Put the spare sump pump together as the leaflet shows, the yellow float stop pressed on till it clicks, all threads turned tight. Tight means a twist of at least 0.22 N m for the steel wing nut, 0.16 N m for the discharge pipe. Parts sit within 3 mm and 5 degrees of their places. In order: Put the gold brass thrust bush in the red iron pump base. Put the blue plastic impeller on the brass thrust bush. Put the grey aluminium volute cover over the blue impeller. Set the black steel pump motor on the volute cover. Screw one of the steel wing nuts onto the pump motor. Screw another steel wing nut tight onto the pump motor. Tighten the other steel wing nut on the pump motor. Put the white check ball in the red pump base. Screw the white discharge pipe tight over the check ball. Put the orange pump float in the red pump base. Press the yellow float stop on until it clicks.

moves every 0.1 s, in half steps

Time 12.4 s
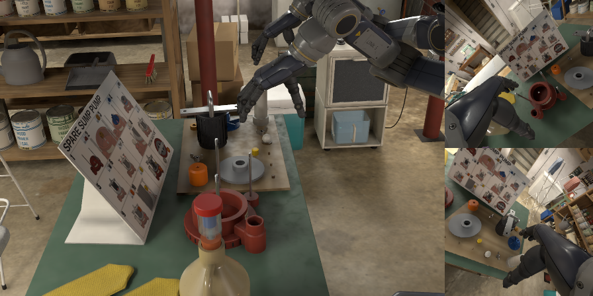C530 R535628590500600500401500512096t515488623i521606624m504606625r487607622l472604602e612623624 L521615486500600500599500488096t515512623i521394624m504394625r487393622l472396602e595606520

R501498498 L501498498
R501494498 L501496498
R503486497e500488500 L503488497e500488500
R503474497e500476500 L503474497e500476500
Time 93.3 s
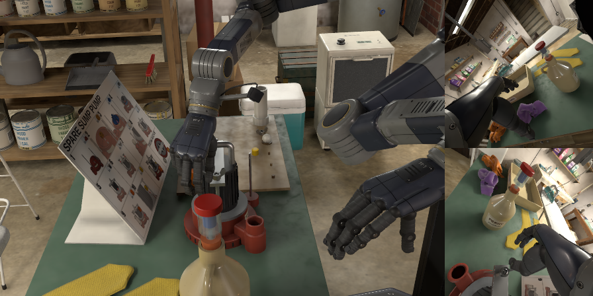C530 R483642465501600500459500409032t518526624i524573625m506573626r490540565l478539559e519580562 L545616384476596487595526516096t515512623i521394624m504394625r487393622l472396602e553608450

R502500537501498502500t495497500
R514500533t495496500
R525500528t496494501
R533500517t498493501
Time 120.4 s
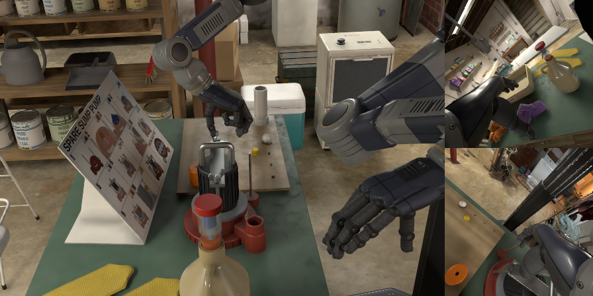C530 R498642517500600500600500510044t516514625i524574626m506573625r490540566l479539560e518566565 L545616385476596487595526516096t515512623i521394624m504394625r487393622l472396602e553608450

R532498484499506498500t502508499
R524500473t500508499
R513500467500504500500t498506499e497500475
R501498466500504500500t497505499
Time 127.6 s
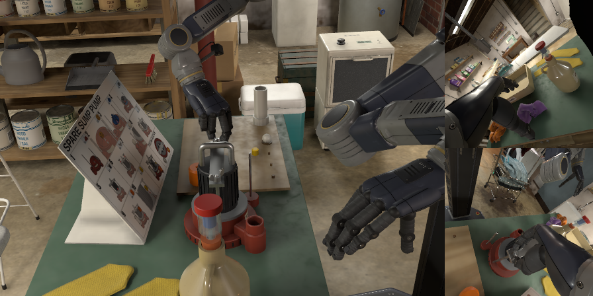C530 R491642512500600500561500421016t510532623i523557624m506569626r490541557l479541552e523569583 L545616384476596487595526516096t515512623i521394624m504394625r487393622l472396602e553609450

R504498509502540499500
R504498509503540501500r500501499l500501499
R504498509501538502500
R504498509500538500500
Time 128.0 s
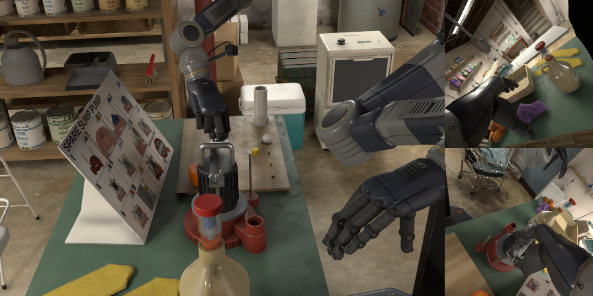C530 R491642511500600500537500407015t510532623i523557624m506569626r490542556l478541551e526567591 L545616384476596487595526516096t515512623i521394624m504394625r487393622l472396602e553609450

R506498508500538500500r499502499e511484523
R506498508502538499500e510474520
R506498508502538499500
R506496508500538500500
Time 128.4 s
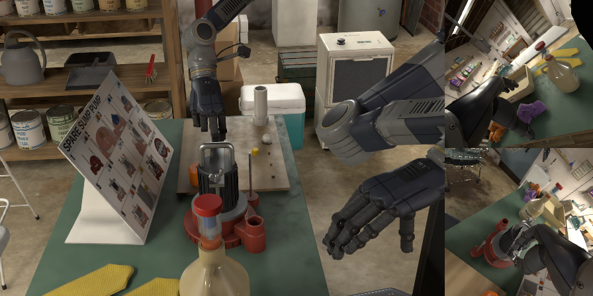C530 R491643511500600500510500400015t510533623i523557624m506569626r489543556l478542551e528563595 L545616384476596487595526516096t515512623i521394624m504394625r487393622l472396602e553609450

R505496506500538500500
R507498505500538500500
R507498505500538500500e502452499
R507498505502538499500e496442487
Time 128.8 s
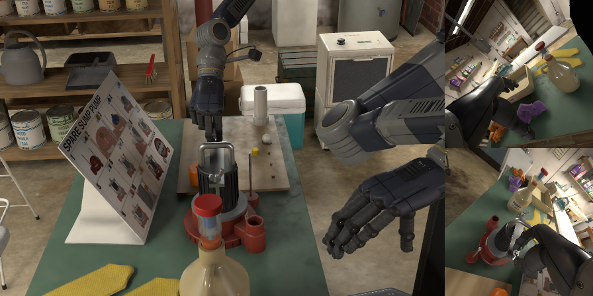C530 R491642511500600500482500402015t510533623i523557624m506570627r489543556l478542551e529556597 L545616385476596487595526516096t515512623i521394624m504394625r487393622l472396602e553609450

R506498504502530499500
R508498503500518500500
R509498505500510500500
hold
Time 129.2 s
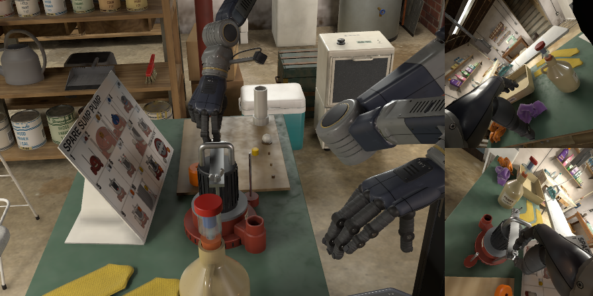C530 R490642512500600500467500406012t511534622i523557624m506565625r489543556l478542551e529549595 L545616385476596487595526516096t515512623i521394624m504394625r487393622l472396602e553608450

Rt504502500m500494498
Ri500500501r500499502l500500501
R511498499502498499500t504502500i500499500m500498500
R513500496502488499500t504504500i499497500m500497500
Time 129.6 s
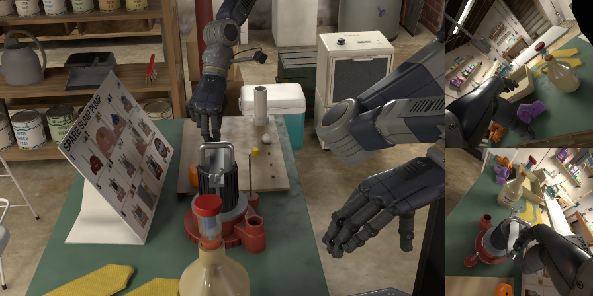C530 R491642512500600500467500406010t511535623i524559625m506560624r490542557l478542551e529549595 L545616385476596487595526516096t515512623i521394624m504394625r487393622l472396602e553608450

R516500492502472499500t504502500i499497500m500498500l501499501
R518500491501452497500m501498500r500500501l501499501
R520500495501434497500t504504500i500498500m501498500e493574495
R519500498501422497500t504503500i500500499m501501501r500500501l500500501e486564476
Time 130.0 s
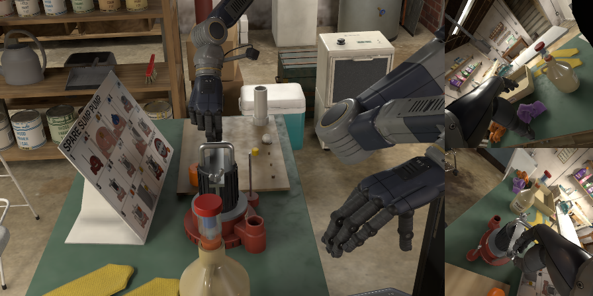C530 R491642512499600501498501400009t511533623i523557625m505558624r490542558l478541553e529561596 L544616385476596487595526516096t515512623i521394624m504394625r487393622l472396602e553609450

R519500498501418497500t504498500i501505500m501505500r500500503l500500503e476548456
R520500499501442497500t504494501i501510501m501509501r500498506l500499503e478528459
R518500500501474497500t504493501i500510501m501510501r500499504l501497504e490512480
Rt505493501m501511502r500500503l501498503e496502491
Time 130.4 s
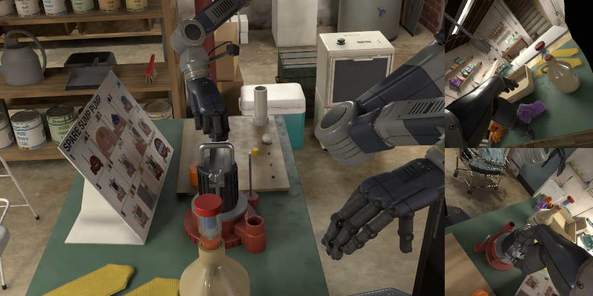C530 R491642511499600501537501407018t511530624i524565626m506561623r490541563l478539556e525567590 L544616384476596487595526516096t515512623i521394624m504394625r487393622l472396602e553609449

Rt505494501m501511502r500500502l501500504
Rt506495501m501511503r500500502l501500502
Rt507496501m502511503l500500501e502522499
Rt507497500m502511503r500499501e509548505
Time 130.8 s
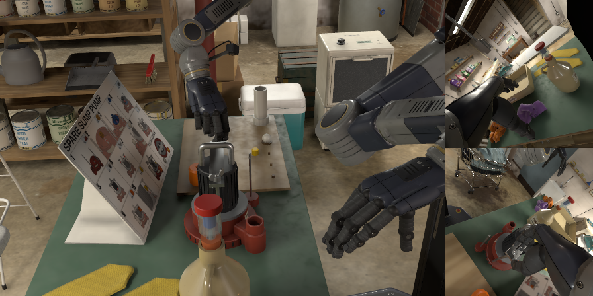C530 R491642511499600501537501407029t513523625i523568625m506566624r490541565l479538559e526568590 L545616385476596487595526516096t515512623i521394624m504394625r487393622l472396602e553609450

Rt506500500m502510502e512564503
Rt504504499m501504501e515568499
Rt499508499i500498500m499496499l501501500e514566493
Rt497511498i500496499m499491498r500501498l501501498e516566488
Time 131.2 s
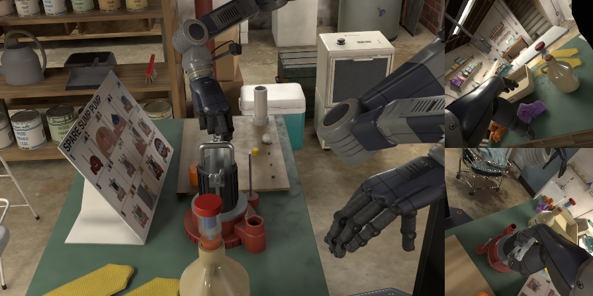C530 R493642511500600501538501407032t519524624i523568625m507574627r490540566l479539559e529582591 L545615385476596487595526516096t515512623i521394624m504394625r487393622l472396602e553609450

Rt497513497i500494498m499490497r500500497l501500497e516564483
Rt497498500i500502500m500499499r500500501l500500501e518564478
R503498501t498499500i500500501m500499499r500500501l500500501e518560473
R504498503500500500500t498496501r500501499l500501499e515546475
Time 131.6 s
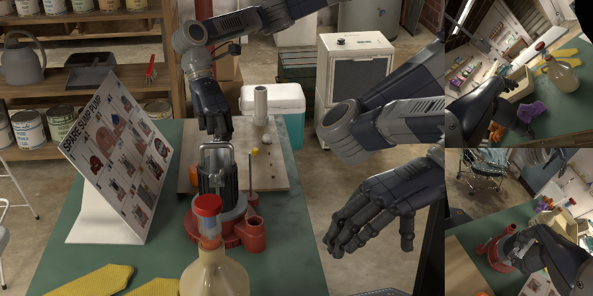C530 R493642511500600501538501408022t517530623i523566625m507569625r490540565l479539559e534596587 L545616385476596487595526516096t515512623i521394624m504394625r487393622l472396602e553608450

Ri500498500r500500497e506522486
Rt499500500i500498499m500497500r500500497
Rr500501498l500500498
Rt498499500m500498500l500500499
Ri500501501
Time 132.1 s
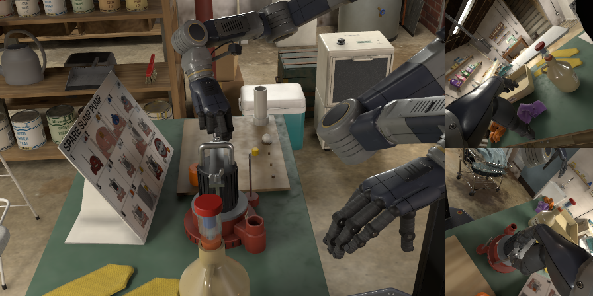C530 R493642511500600501538500408021t517530623i523563625m507569625r490541562l478540556e535599586 L545616385476596487595526516096t515512623i521394624m504394625r487393622l472396602e553608450

R496492502t498500500i500500501
R493480503498500501500t498501500m500497499
R493474503r500500499
R496472502t497500500
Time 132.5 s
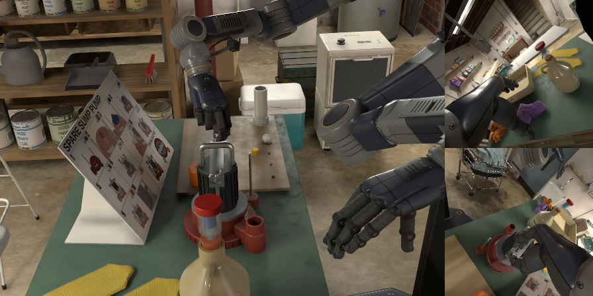C530 R492639512500600500538500407020t519531623i523563625m507568625r490541561l478540556e534598586 L545616385476596487595526516096t515512623i521394624m504394625r487393622l472396602e553608450

R498480501500506500500r500499500
R502490499500512500500t498496501i500504500m500500501r500499505l501499504
R504496498500512500500
R504498500l501499503
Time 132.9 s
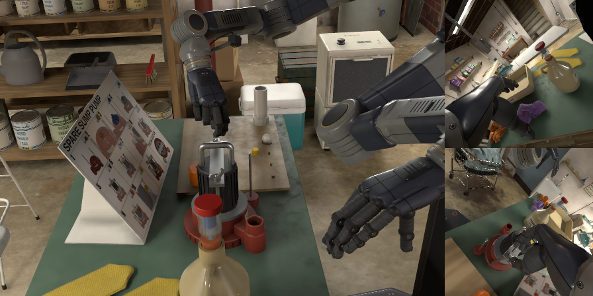C530 R491636511500600500532500405023t515528624i523566625m507567625r490540565l479539559e534598587 L545616385476596487595526516096t515512623i521394624m504394625r487393622l472396602e553608450

Rl500500501
hold
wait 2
R504498500
hold
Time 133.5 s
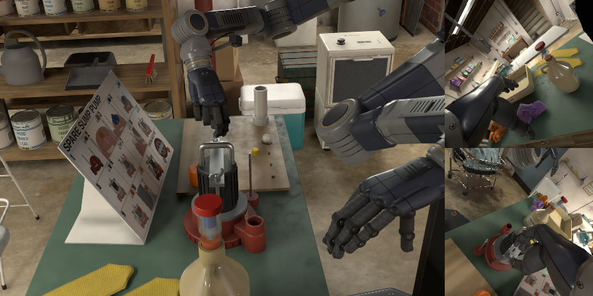C530 R492636511500600500531500405025t515527624i523567626m507567625r490540566l479539560e535598587 L545616385476596487595526516096t515512623i521394624m504394625r487393622l472396602e553608450

hold
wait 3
R502500499
R501500497
hold
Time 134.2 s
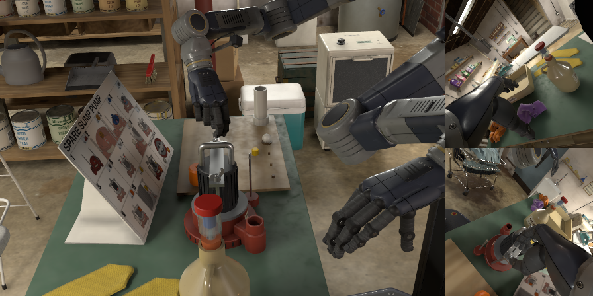C530 R492637511500600500531500405025t515527624i523567626m507567625r490540566l479539560e535598587 L545616385476596487595526516096t515512623i521394624m504394625r487393622l472396602e553608450

hold
R503498501500486500500
R502498504500474500500
R501498502498468501500
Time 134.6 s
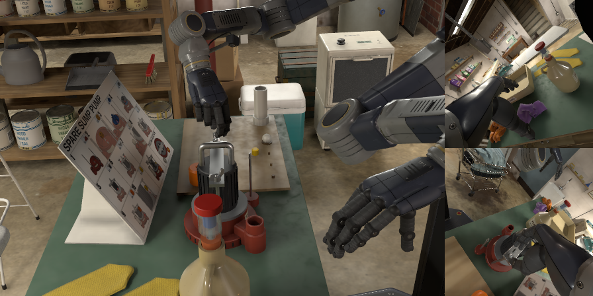C530 R491637511500600500540500409025t515527624i523567626m507567625r490540566l479539560e533597585 L545616385476596487595526516096t515512623i521394624m504394625r487393622l472396602e553608450

R503498501499468503500
R503498501501468502500
R502498504500462500500
R502500504500440500500
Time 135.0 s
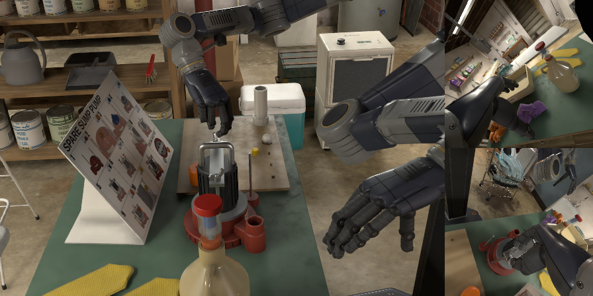C530 R491636512499600500563500422025t515527624i523567626m507567625r490540566l479539560e529593580 L545616385476596487595526516096t515512623i521394624m504394625r487393622l472396602e553608450

R501500502502416499500e458450427
R500498500502404499500
R498496501500410500500
R502498499500444500500
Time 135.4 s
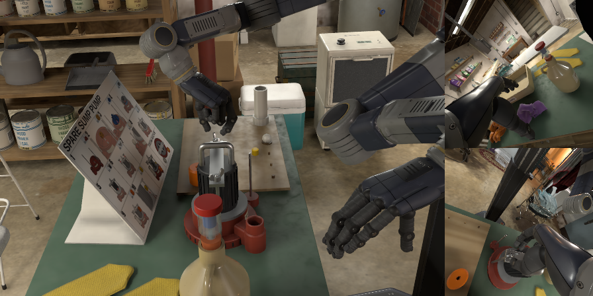C530 R491636512500600500597500477025t515527624i523567626m507567625r490540566l479539560e521584563 L545616385476596487595526516096t515512623i521394624m504394625r487393622l472396602e553608450

R503498501501480502500
hold
hold
hold
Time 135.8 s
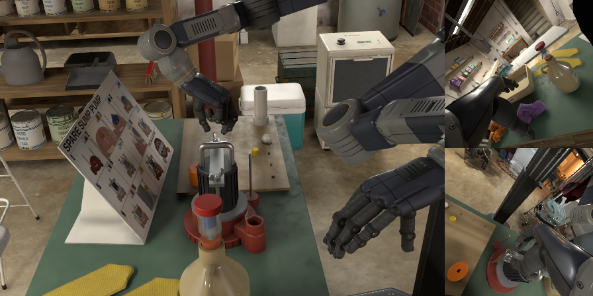C530 R491636512499600500599501486025t515527624i523567626m507567625r490540566l479539560e520583561 L545615385476596487595526516096t515512623i521394624m504394625r487393622l472396602e553608450

R503500501
Rt500505500i500495500m500495500
R503504501t500504499i500498499m500498499
R504508503t501508498i500496499m499496498r500500498l500501498
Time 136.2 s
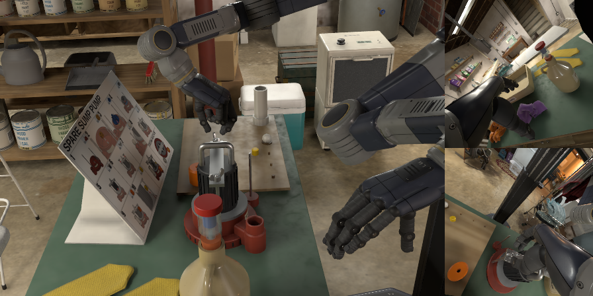C530 R490637512499600500599501486019t515530624i523564625m507564625r490540566l479539560e520583561 L545616385476596487595526516096t515512623i521394624m504394625r487393622l472396602e553608450

R504510503499500498500t500501500i500499500m500499500r500499500l500501500
R504510503t500503500i500497500m500497500r500500499l500500499
R503510501t500506498i500496499m500496499r500501498l501500498
R503510501t500499500i500499500m500499500r500500501l500500501
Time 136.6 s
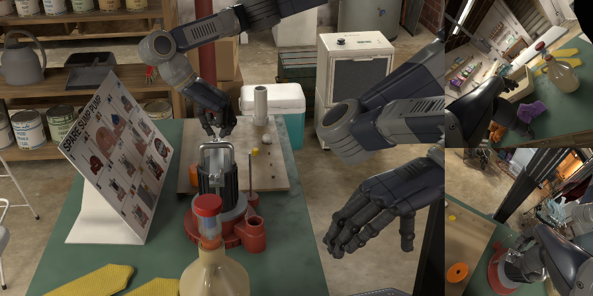C530 R491639512500600500599500485011t515534623i523561625m506561624r490540564l479539558e521584561 L545616385476596487595526516096t515512623i521394624m504394625r487393622l472396602e553608450

R503510501t500501500m500499500r500500501l500500501
R503510501t500496502m500502501r500500502l500500502
R503510501t500501500m500499500
R504508503t500498501m500501501
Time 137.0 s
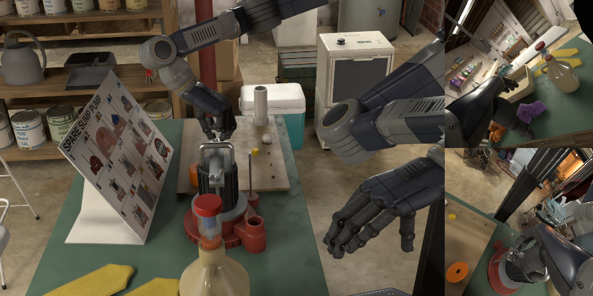C530 R491642512500600500599500486013t515533624i523561625m506561625r490540566l478539560e521585560 L545616385476596487595526516096t515512623i521394624m504394625r487393622l472396602e553608450

R504504503
Rt500498501
Rt500499500m500501500
hold
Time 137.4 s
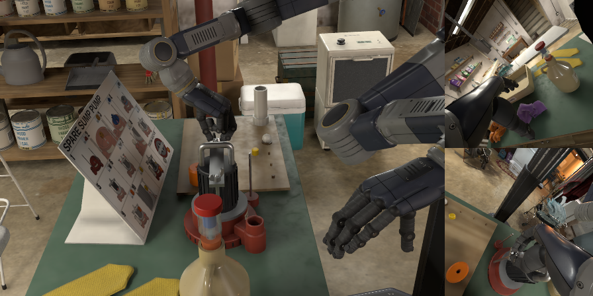C530 R491642512500600500599500486015t515532625i523561625m506562625r490541566l479539560e521586560 L545616385476596487595526516096t515512623i521394624m504394625r487393622l472396602e553608450

R503498501500506500500
R503498501500520500500
R503498501500538500500e506508530
R504498500500552500500
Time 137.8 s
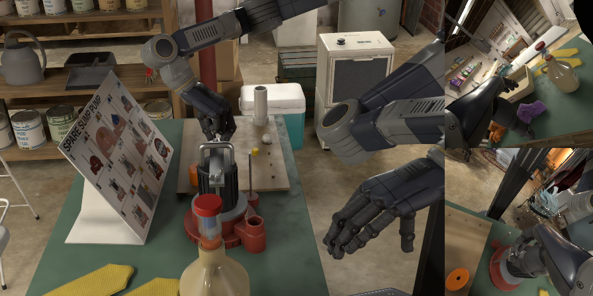C530 R491642512500600500594500466015t515532624i523561625m506563625r490541566l479539560e522587564 L545616384476596487595526516096t515512623i521394624m504394625r487393622l472396602e553608450

R505498502501562502500
R505498502500564500500
R503498501500564500500t501501500e529528555
R502498499500564500500t503502500m499497499
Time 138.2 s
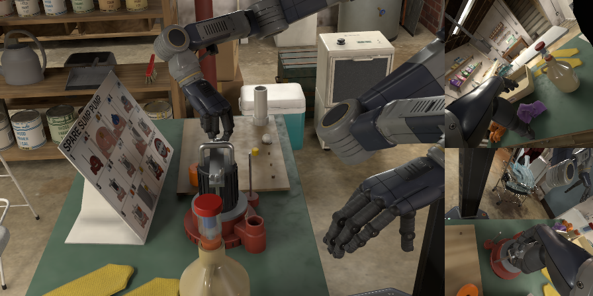C530 R491642512500600501568500426017t513530624i523561625m507564626r490541566l479539560e527593576 L545616385476596487595526516096t515512623i521394624m504394625r487393622l472396602e553608450

R502498499498560501500
R502500499498550501500t504503500m499496499
R502498499500540500500m499495499e522516527
R502498499500538500500m500495498
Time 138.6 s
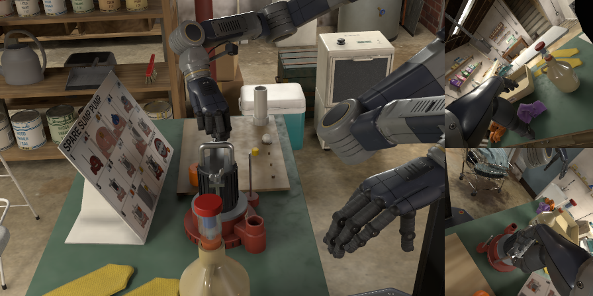C530 R492642512500600500537500407017t513531625i523561625m506564626r490541566l479539560e534599585 L545616385476596487595526516096t515512623i521394624m504394625r487393622l472396602e553609450

R502500499500538500500t504503499
R502500499500536500500m500495498
R502498499501536502500t505504499m499494498
R501498502501538502500e520510519
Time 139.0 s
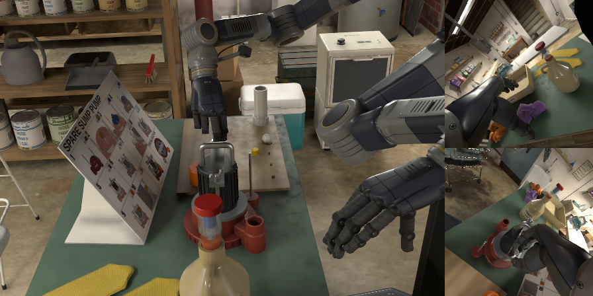C530 R492642511500600500510500401017t514530625i523561625m507563626r490541566l479539560e539603589 L545616385476596487595526516096t515512623i521394624m504394625r487393622l472396602e553609450

R501498502500538500500
R500498500500536500500t505505499
R502498499500536500500m499493497
R503498501500538500500t505505499
